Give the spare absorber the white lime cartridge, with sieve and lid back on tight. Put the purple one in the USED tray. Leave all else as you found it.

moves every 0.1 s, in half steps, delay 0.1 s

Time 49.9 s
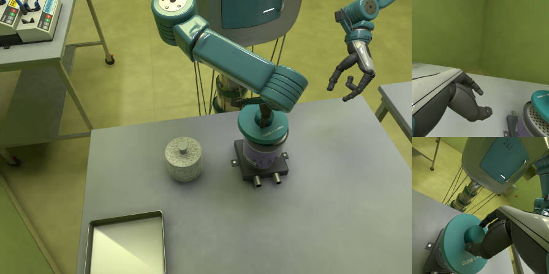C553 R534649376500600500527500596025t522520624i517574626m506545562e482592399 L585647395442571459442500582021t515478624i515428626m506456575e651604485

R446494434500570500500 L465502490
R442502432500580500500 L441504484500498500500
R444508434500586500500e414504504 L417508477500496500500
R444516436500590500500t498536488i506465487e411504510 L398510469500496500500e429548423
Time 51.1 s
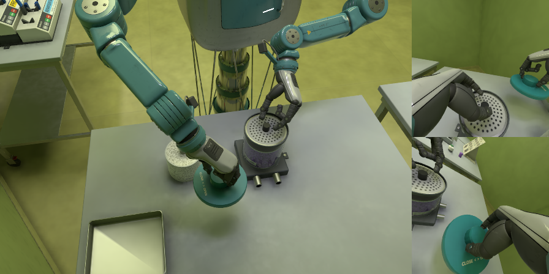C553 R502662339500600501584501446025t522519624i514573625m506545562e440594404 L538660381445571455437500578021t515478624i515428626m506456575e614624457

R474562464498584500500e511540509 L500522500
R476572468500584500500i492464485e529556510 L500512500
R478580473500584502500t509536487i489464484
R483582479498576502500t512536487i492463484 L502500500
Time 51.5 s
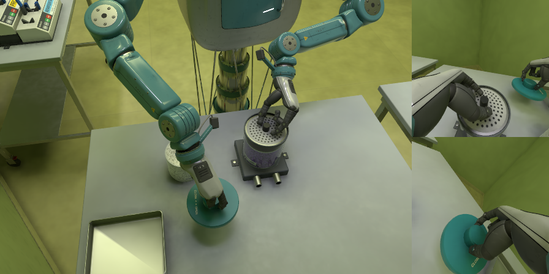C553 R496676332501600501537501407024t513520624i524573626m506545562e442601406 L538664381445571456438500578021t515478624i515428626m506456575e612626458

R491578485498564502500i501465486
R495570492498550502500t502537487i506467488
R496558496498538502500t497536488
R498544498500526502500
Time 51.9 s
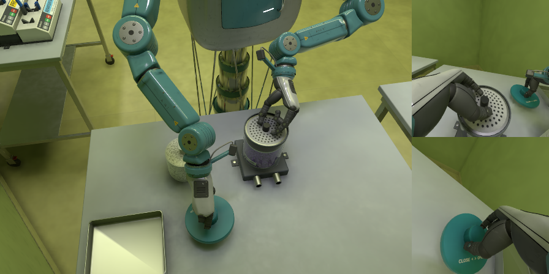C553 R494693328501600500492500400025t525519624i517573625m506545562e458613408 L538664381445571456437500578021t515478624i515428626m506456575e612626458

R500532500500516502500
R502524500t497536488i502465487
R500518502
R500510502
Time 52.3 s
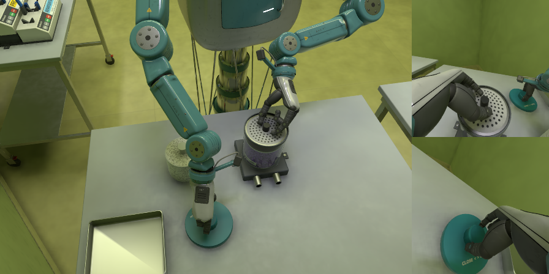C553 R494698328500600500485500401025t522519624i520574626m506545562e464615408 L538664381445571456437500578021t515478624i515428626m506456575e612626458

hold
hold
R500500500500500500500
hold
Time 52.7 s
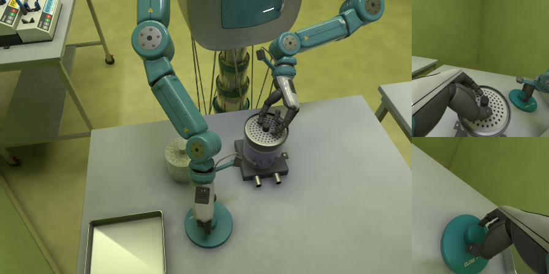C553 R494698328500600500485500401025t520519624i521574626m506545562e465616408 L538664381445571456438500578021t515478624i515428626m506456575e612626458

hold
hold
Rt503528493i498470490 Lt500497500i500504500
Rt501510498i498490498 Lt500495500i500506500
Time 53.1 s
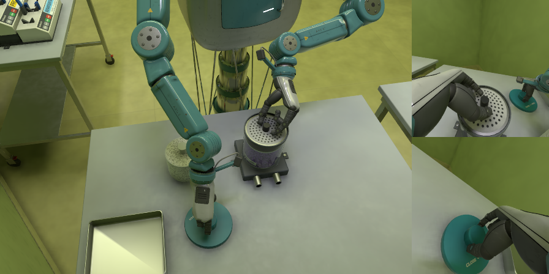C553 R494698328500600500485500401025t518519624i521574626m506545562e465616408 L538664381445571456437500578020t515478624i515429626m506456575e612626458

Rt501500500i501500500 Lt500495500i500506500
Rt501499500i502502500 Lt500495500i500506500
Rt501499500i502502500 Lt500496500i500506500
Rt500499500i501502500 Lt500496500i500506500
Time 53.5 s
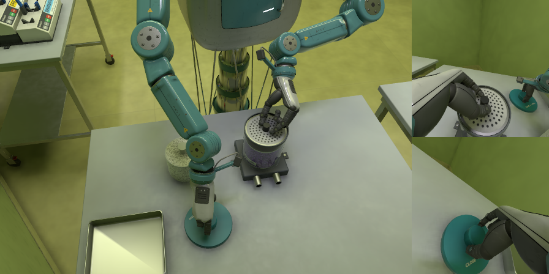C553 R494698328500600500485500401029t519517625i522576626m506545562e465616408 L538664381445571456438500578011t515472624i515436626m506457575e612626458

Rt500494499i500505500m500499502 Lt500496500i501506500
Rt498493500i497507500m500499506 Lt500499500i500502500
Rt497496500i495505500m500500507 Lt501487496i502514495m500500498
Ri495501499m500500506 Lt503474490i505526488m500500497
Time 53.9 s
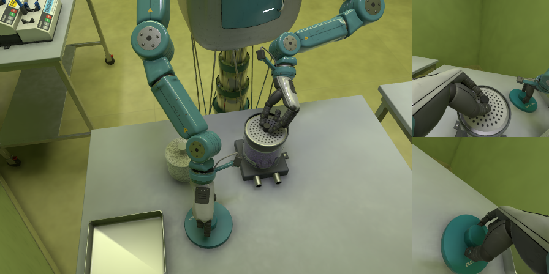C553 R494698328500600500485500401037t518511624i520582626m506544566e465616408 L538664381445571456437500578008t515471625i515439626m506457574e612626458

R500498500t498501500i496499500m500500506 L500498500t504465484i507534482m500500497
R500488500i498499500 L500488500i507532482m500500497
R500474500m500500503 L502474500t504465484i507534482m500500497
R502448504500500498500 L512460503m500500497
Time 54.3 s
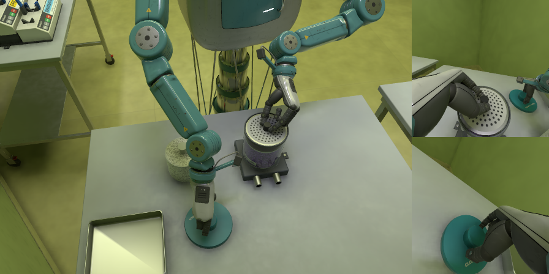C553 R494697328500600500485500401036t515511624i516582626m506544573e464615408 L538662381445571456437500578005t515468624i516441625m506456571e612626458

R507424510501502492500 L528452508m500500497
R522406529499506486500 L557452516500502500500e561472514
R537400548495508480500 L585458525500504500500i507534481m500500497e586464530
R550406567494510474500 L604466529500504500500e599460546
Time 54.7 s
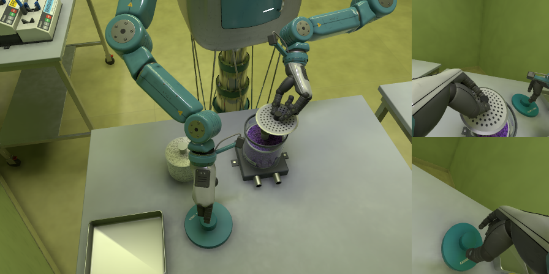C553 R497680333507600498482500402036t515511624i516582626m506544574e451611408 L547653383445571456438500579005t515468624i516441626m506456568e619622459

R559416578494512470500 L610476531500504500500m500500497e598456562
R565428584494512468500 L612484531500506500500e592452572
R570438591492512465500 L610492531500506500500m500499498e583450579
R574450595492514467500 L600506528e565458574
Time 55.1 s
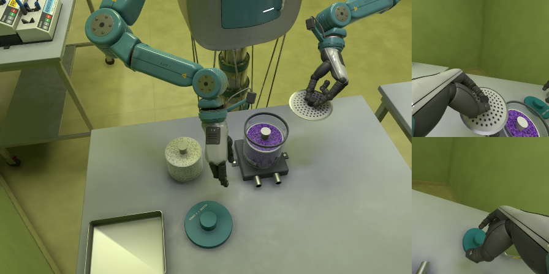C553 R510663349529595491474499403036t515511624i516582626m506544574e439609412 L570648390443571458441501581005t515468624i516441626m507456564e640613471

R576456597492514467500e505526514 L583516523500502500500
R578470599492510469500 L553522515
R576482595492510473500 L528522508500502500500
R565504582493508480500
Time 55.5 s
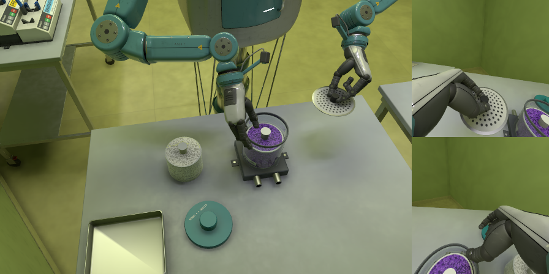C553 R527654369548586482465500406036t515511624i516582626m506544574e440615415 L585651395442571459442501582005t515468624i516441626m507455564e650606484

R552520563495506486500 L502506500
R532528538497502492500e521526515
R513528517498500496500e507512508
R504518504
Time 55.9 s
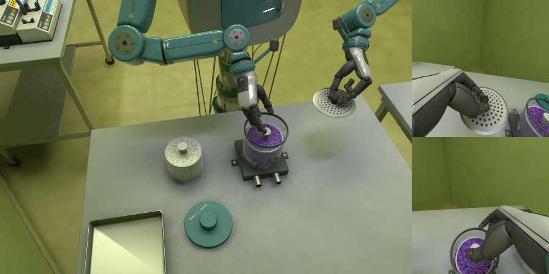C553 R536657380555580477461500408036t515511624i516582626m506544574e447624420 L586653395442571459443500582005t515468624i516441626m507455564e650606485

R500508502
hold
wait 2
R500508498t500505500i500495500
R500516498
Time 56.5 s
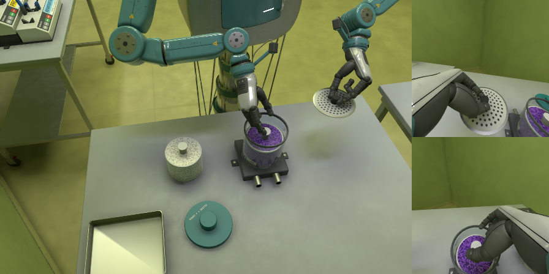C553 R536659381555580477462500408036t515511624i516582626m506544574e447625420 L586653395442571459443500582005t515468624i516441626m507455564e650606485

R500524500i500495500
R500528500t500504500i500495500
R500534500t500504500
R500534500t499500500i500498500
